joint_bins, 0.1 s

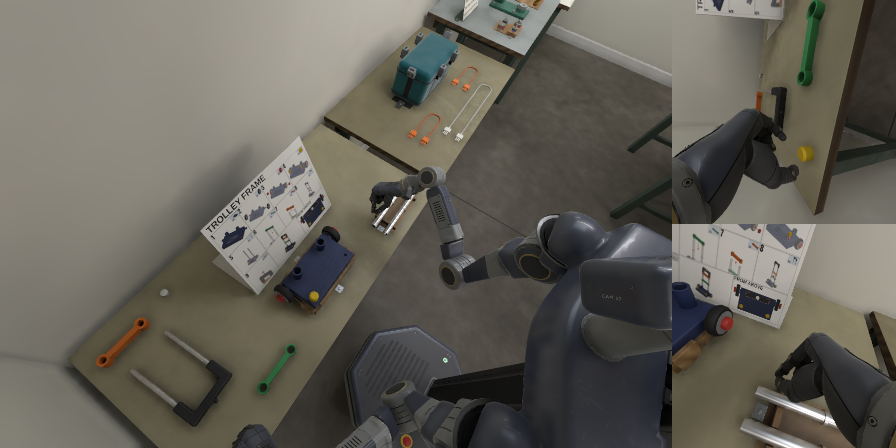R joints 16 21 17 91 28 -88 -20, 502 -298 68, -2 36 -93, 100 -1 -3, 0, tips 14 38 123, 19 49 125, 7 44 68, -10 41 61, -22 40 55. L joints -11 12 74 106 29 -81 -105, 389 476 63, 28 50 -82, -87 49 0, 27, tips 15 -18 124, 15 -76 126, 6 -43 74, -10 -40 66, -22 -39 60. Torso joints 521. Base. Camera 345 329 1016, 21 -45 -87, -81 -57 10

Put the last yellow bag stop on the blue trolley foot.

128 128 128 128 128 128 128 0 128 128 128 128 128 128 128 128 128 128 128 128 128 128 128 130 129 127 122 128 132 124 73 128 128 128 128 128 128 128 128 128 128 128 128 128 128 128 128 128 128 128
